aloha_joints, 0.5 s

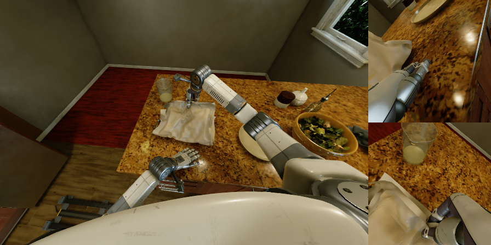R joints 54 22 -47 80 44 -89 48, 623 -115 1083, -32 19 -93, 94 -8 -34, 0, tips 14 42 126, 19 54 127, 3 49 126, -13 47 122, -28 49 109. L joints 0 16 -48 113 -164 62 171, 329 -48 916, 2 -4 -100, -51 86 -5, 30, tips 56 -104 74, 27 -144 97, 4 -154 102, -18 -145 97, -40 -123 85. Torso joints 895. Base. Head -9 53. Camera 123 -12 1598, 59 -9 -80, -16 -99 0
[-0.005, 0.277, -0.840, 1.979, -2.860, 1.074, 2.993, 0.31, 0.056, -0.104, 0.074, 0.027, -0.144, 0.097, 0.004, -0.154, 0.102, -0.018, -0.145, 0.097, -0.040, -0.123, 0.085, 0.936, 0.390, -0.815, 1.404, 0.773, -1.560, 0.830, 0.00, 0.014, 0.042, 0.126, 0.019, 0.054, 0.127, 0.003, 0.049, 0.126, -0.013, 0.047, 0.122, -0.028, 0.049, 0.109, 0.895, 0.000, 0.000, 0.000, -0.159, 0.926]

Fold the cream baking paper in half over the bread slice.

[0.062, 0.304, -0.841, 1.982, -2.702, 1.078, 2.843, 0.31, 0.056, -0.104, 0.074, 0.027, -0.144, 0.097, 0.005, -0.153, 0.102, -0.018, -0.146, 0.097, -0.040, -0.123, 0.085, 0.937, 0.389, -0.816, 1.401, 0.773, -1.559, 0.829, 0.00, 0.017, 0.064, 0.118, 0.019, 0.038, 0.120, 0.004, 0.042, 0.123, -0.013, 0.047, 0.122, -0.028, 0.049, 0.109, 0.895, 0.000, 0.000, 0.000, -0.161, 0.926]
